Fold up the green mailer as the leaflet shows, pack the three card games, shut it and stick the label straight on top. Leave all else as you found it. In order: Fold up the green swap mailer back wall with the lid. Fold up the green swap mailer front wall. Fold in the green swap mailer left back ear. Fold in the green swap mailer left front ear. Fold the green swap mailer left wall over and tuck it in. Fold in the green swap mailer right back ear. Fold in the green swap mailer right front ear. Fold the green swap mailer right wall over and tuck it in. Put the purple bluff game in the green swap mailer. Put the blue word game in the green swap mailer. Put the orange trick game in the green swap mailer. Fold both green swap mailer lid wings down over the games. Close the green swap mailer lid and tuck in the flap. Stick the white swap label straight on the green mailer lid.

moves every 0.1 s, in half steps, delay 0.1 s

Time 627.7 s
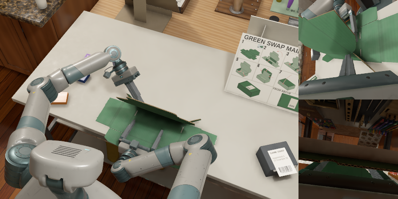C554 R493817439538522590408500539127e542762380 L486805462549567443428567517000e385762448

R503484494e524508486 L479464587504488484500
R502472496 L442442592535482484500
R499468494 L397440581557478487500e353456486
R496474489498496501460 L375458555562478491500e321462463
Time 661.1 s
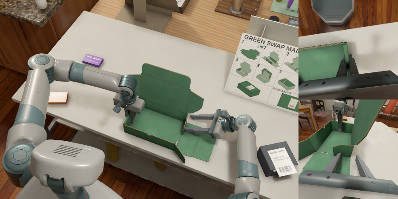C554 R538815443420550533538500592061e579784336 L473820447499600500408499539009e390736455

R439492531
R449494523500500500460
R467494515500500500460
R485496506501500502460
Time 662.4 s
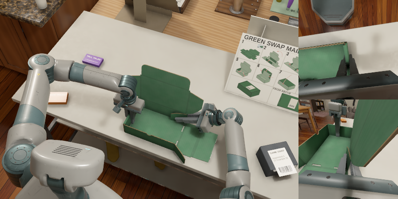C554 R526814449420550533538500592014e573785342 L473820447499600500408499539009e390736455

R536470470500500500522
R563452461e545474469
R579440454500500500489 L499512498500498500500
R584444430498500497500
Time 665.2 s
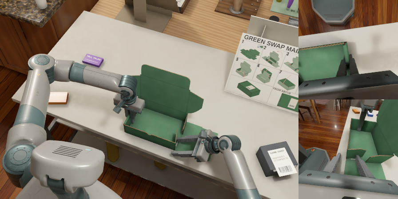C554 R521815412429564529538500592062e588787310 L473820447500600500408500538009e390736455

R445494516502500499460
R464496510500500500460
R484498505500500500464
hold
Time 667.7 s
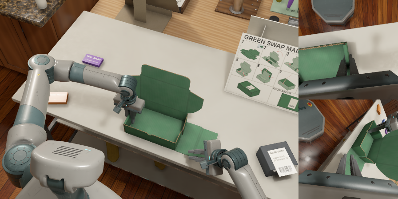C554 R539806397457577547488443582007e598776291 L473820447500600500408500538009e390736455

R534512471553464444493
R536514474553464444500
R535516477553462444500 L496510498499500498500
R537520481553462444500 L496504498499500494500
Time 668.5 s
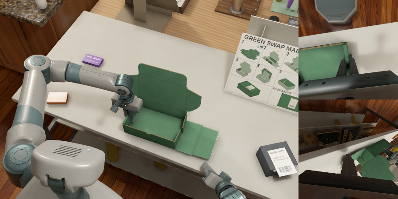C554 R554814389476557578420443518000e598766258 L473820447506600497408507538009e386737455

R509518548 L498498501499500494500
R487508573
R482502576 L497500499500500500500
R482488557 L499502498503500510500
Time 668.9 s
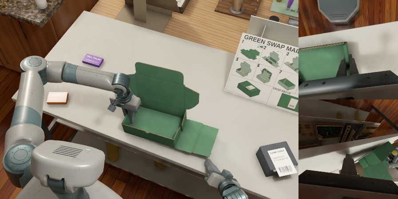C554 R556817398476553581416447510000e597769260 L473820447510599496408510538009e382738454

R488472535498500501500 L500504496509500520500
R492460521490492511500 L500506496508500518500
R491456517483486522500 L501508497505502513500
R494452517478482529500
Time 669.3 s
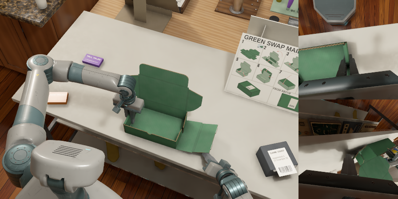C554 R554813404472555578417444510000e598773269 L473820447501600500407501536009e389737455

R486444524470480532500e523468575 L496510500
R474430534459478529500e515482609
R455420545450474525500 L495510499502504503500
R443420554444474519500
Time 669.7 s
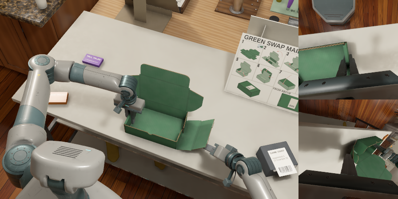C554 R551803409452563561428432514000e603766282 L473820447499600500407499537009e390737455

R432430558442478508500
R423442559443482494500
R416456558450490478500
R410472553462496462500
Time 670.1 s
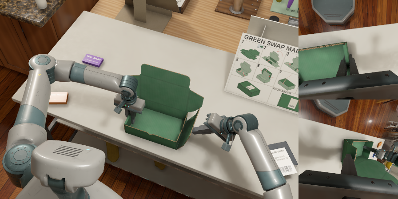C554 R539791420444577529427437527000e601759316 L473820447499600500407499537009e391737455

R419494540476500459510
R443516526486500464500
R470532513489500474533
R490538503492500479500
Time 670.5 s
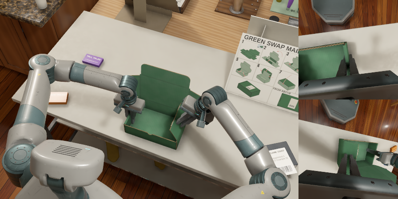C554 R527791427463592515415461535023e592749343 L473820447499600501407499537009e391737455

R499538498493500481517
R507538496494500482500
R499532498493500483504
R488530503492500482500e475492536
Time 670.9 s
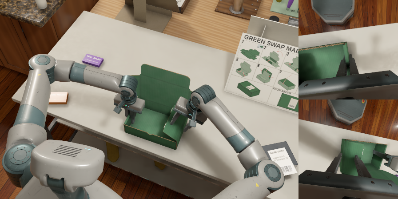C554 R526798427474596511411472536057e588748349 L473820447499600501407499537009e391737455

R482528506492500482500e470490540
R486528504495500484500
R496528500495500487495
R499528498495500487500
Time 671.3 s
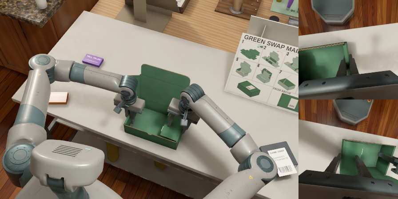C554 R524803428485599507409483538055e584747355 L473820447499600501407499537009e391737455

R499524498496500489500
hold
hold
hold
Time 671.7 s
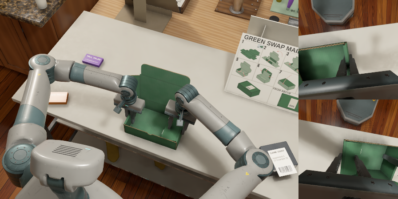C554 R524806428491600504408490538051e582747358 L473820447499600501407499537009e391737455

hold
hold
hold
R502512499497500495494
R505522497497500490493
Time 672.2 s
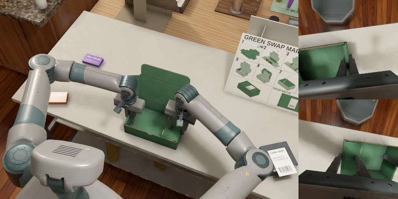C554 R524806428491600504408490538051e581747358 L473820447499600501407499537009e391737455

R505538497495500487500
R505550497495500487495
R507556496
R506554494
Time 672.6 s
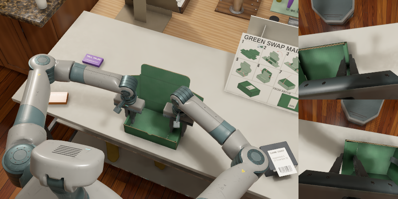C554 R526813427500600500407500538040e579748360 L473820447499600501407499537009e391737455

R512540493
R516520491500502500480 L498508497
R515506494 L498504497500502500500
R514504492499502498490 L496498498499502498500
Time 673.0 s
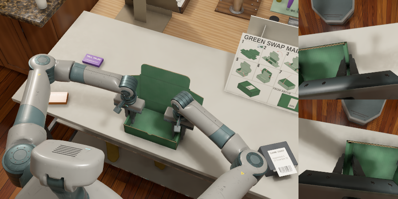C554 R527819427499600501407499538025e579752359 L473820447499600501407499537009e391737455

R510504494498500497490 L496496498
R509504495498500497490
R507504496498502497491
R505504497498502497492
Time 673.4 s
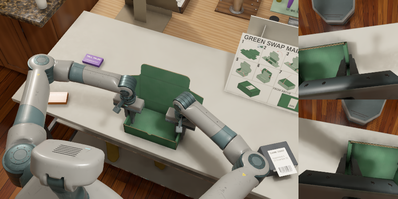C554 R528819426499600501407499538012e580752357 L473820447500600500407500537009e390737455

R501504497498502497495
R501504497499500498495 L501498497
hold
L501496497500502500523
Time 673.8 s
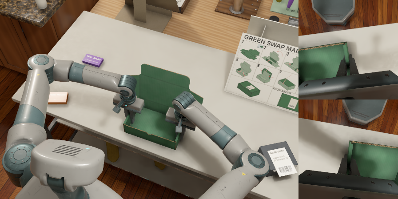C554 R529819426500600500407500538009e580751358 L473820447500600500407500537009e390737455

L501490497
L501478497
L501448497
L501418497e498454504
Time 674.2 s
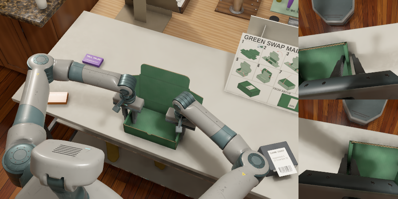C554 R529819426500600500407500537008e580751358 L473817447500600500408500538032e390736455

L500394496e498438504
L502390487500500496493
L525414464498500480500
L552446439497500460486
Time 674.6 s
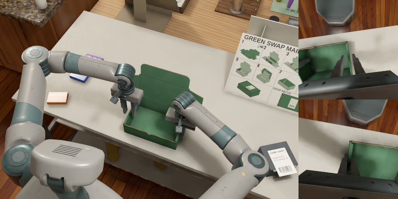C554 R529819426500600500407500538008e580751358 L473799446502600500408502538032e388726456

L570468426496500446500
L577476422496500442478
L586482429495500440500
L594490438495502440495e481558491
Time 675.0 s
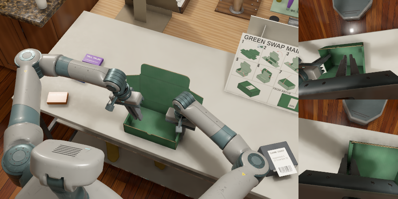C554 R529819426500600500407500538008e580751358 L486793433533594499413531538009e381729455

L599496447495502440500
L602500452494500443495
L608502451495500452500
L612506450498500464500
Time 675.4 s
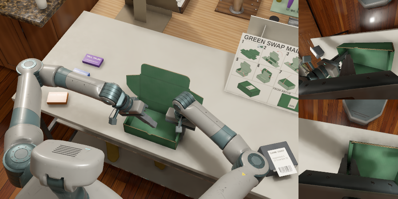C554 R529819426500600500407500538008e580752358 L501792425561579496427558537000e379740453

L613522452499500478500e593568497
L605538457
L572544469
L535542484
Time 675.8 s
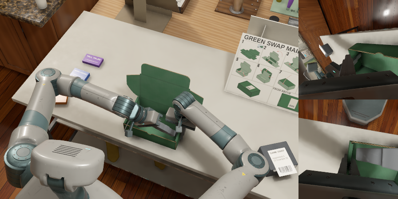C554 R529819426500600500407500538008e580751358 L523797416573568495438570536000e393753452

L507536496
L496534500
R497506499 L496534500
hold
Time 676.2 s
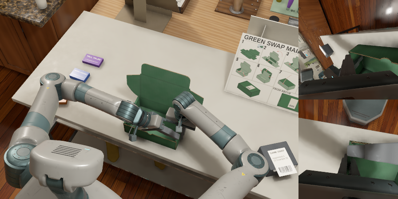C554 R529819426501600500407501538008e580751358 L525800415575566495440571536000e397758451

L497532499
R499506498501502502515
hold
hold
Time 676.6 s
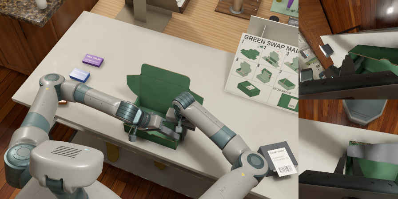C554 R529820426500600500408500538024e580752358 L525800415576565495441572536000e396759450

R500496500500500500500
hold
hold
hold
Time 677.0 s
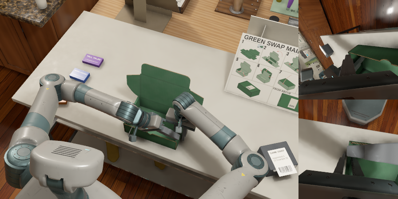C554 R529820426500600500408500539024e580752358 L525800415576565494441572536000e396759450

hold
R500492500500500500508 L497500499
R500478500 L489478504
R499446498e506466506 L450464525501500506500e453450511
R498414497 L402460550e396436505
R496390493 L367472566504500507500e361430496
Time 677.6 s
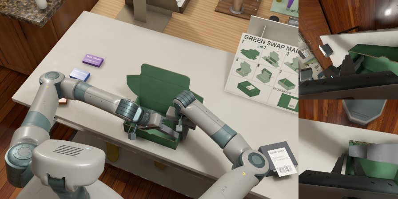C554 R529816426500600500408500538032e580750358 L523798417574567495439570536000e394756452

R494386490502496499500 L356482570505498513500
R506402487505482501500 L357490572507498519500
R519426484510466506500 L358494574507496524510
R526448485517452509500 L357496572509496523509
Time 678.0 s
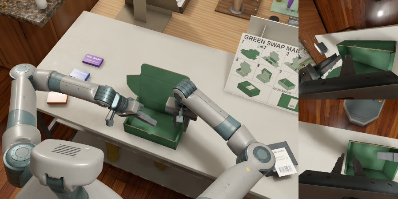C554 R528796425500600501406500535032e582739359 L498794430569572498434565537000e368743450

R526462485519444509518 L357496572509496523527e390448455
R526470485521440508500 L356500575509496523500e397452451
R526474485521438508518 L356504579508496525524
R529478486521438508500 L359512580508496525500
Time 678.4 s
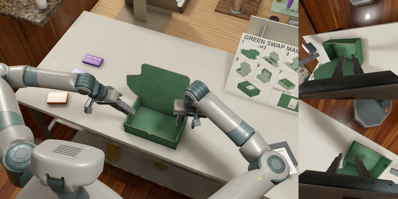C554 R533788423493599512400493502050e590737349 L472793444559581503425553539027e347734441

R531478486521438508517 L363518583508496525519
R532480484519438509500 L367522589510496524500
R532480484522438510517 L375522599510496524520
R533480485522438510500e525508444 L402518618509496523500e492490498
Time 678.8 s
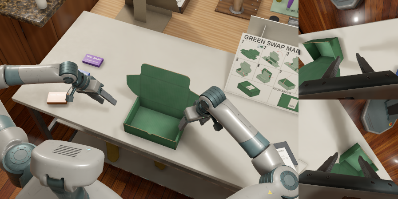C554 R538785421483597519406490467084e597738338 L449796457548588508418541539065e333730432

R533480485522438510517 L428514635509496523519
R533480485521438508500 L450512648510496524500
R533482485521438508500 L458514654510496524511
R532482484521438508500 L462512657510496524500
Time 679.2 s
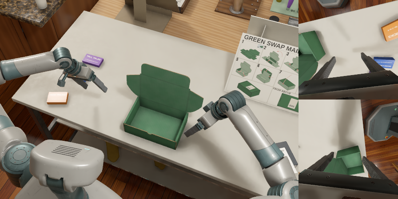C554 R544781418467592522431492428118e602740328 L431800483533593514412526539104e334729433

R530480485521442508500 L462510657511494523500
R519486489515460505500 L463510654511494523500e587498553
R509492492506482503503 L463510654511496523500
R502496496 L463508651509496520500
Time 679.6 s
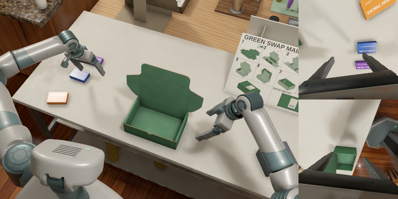C554 R550778416455587519460499408118e603742324 L423802512519596519408511538115e347730442

R501498497 L467508642508496514500
L477504599507498508500
L489502548
hold
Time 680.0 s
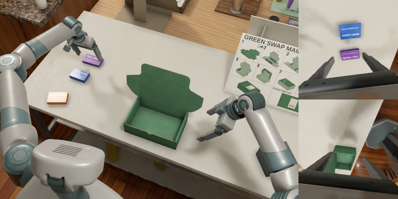C554 R550778416454587519462500408121e603742324 L417804537510597522407502536115e364730450

L503496501
hold
hold
hold
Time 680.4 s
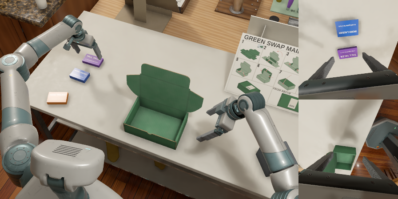C554 R550778415454587519462500408121e603742324 L417804539510597524407500537115e365731450

hold
L502496496
hold
hold
R501500497
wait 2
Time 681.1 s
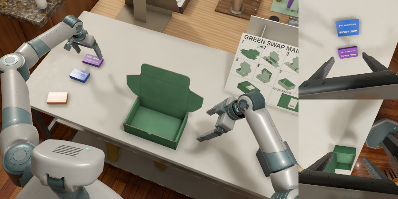C554 R550778416454587519462500408121e603742324 L417804539510597524407500536115e365731450

L506534506
L508568514
R501498497 L509580516
L505562513500498500496
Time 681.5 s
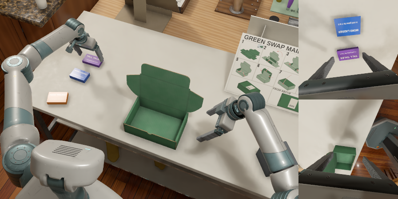C554 R550778415454587519461500408121e603743324 L418812540510597524407500537115e368734451

L504536507
L501516502503500501496
hold
L501500497501500502496
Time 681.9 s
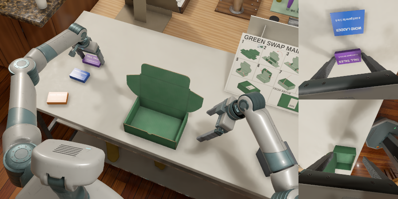C554 R550778415454587519461500408121e603742324 L419819542509597524407500536107e372738452

L499498498500500500500
L501498497500500500496
hold
L501496497500500500496
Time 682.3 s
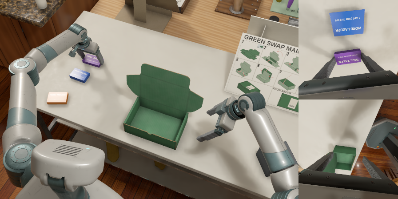C554 R550778415454587519462500408121e603742324 L419819542509597524407500536100e372739452

hold
L501494497500500500496
L501482497e509488504
L502466492500502500505
L507434468500518500500
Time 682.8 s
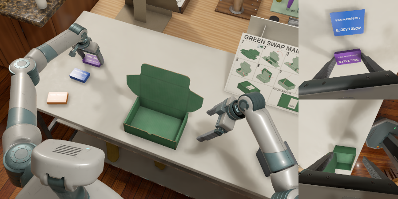C554 R550778416454587519462499408121e603742324 L419819542509597524407500536099e372738452

L513416435500538500500
L520422396500554500500
L527448364499564498500
L533468346499570498500e416482463
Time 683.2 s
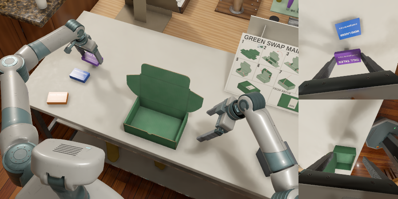C554 R550778415454587519462499408121e603742323 L421807533513597523415499553099e361732449

L533476339497572499500
L533478339497572499500
L534478336497570499500
L533478339498570501500
